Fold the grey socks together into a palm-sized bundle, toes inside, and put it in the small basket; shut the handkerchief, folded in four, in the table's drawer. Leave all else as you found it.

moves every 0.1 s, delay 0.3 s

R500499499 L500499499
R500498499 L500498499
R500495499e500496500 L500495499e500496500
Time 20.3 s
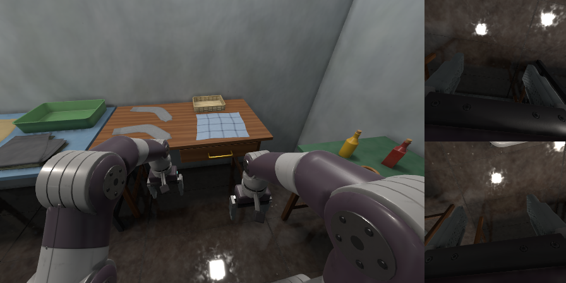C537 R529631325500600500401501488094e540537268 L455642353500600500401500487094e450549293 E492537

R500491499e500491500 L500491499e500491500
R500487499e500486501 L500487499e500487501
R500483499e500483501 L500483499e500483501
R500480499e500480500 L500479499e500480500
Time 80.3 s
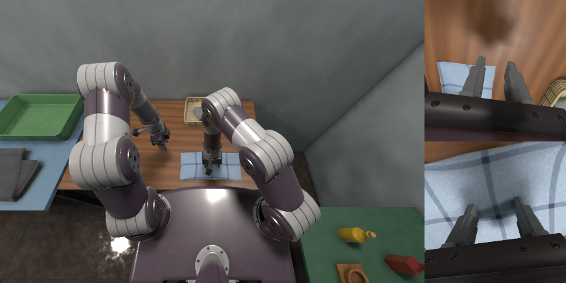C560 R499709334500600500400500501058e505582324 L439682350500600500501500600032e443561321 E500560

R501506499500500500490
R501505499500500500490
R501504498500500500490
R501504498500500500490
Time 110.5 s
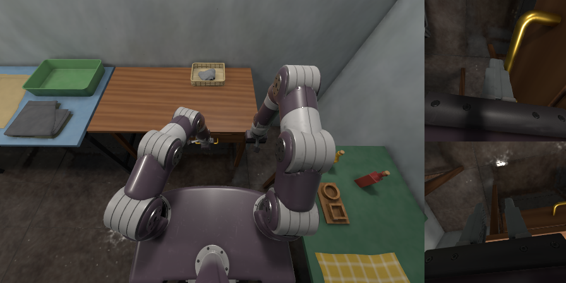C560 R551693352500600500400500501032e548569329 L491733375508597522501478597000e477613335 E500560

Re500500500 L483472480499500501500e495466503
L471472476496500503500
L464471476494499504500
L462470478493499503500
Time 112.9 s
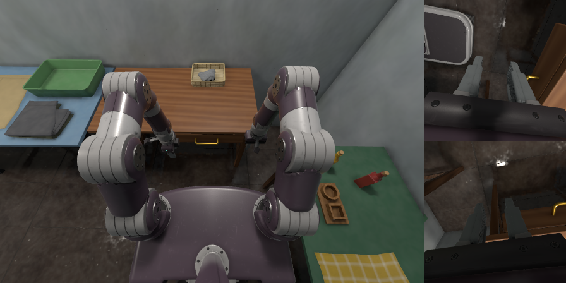C560 R551694352500600500400500501032e549570329 L448694346500600500501500600040e449569325 E500560

hold
hold
hold
hold
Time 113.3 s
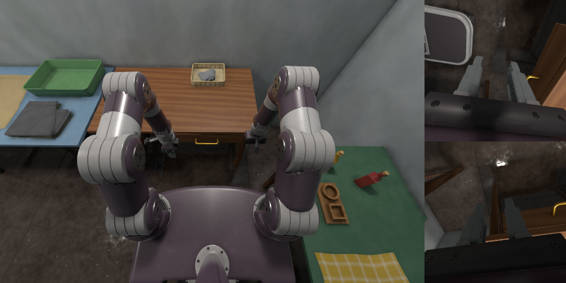C560 R551694352500600500400500501032e549570329 L448694346500600500501500600040e449569325 E500560

done
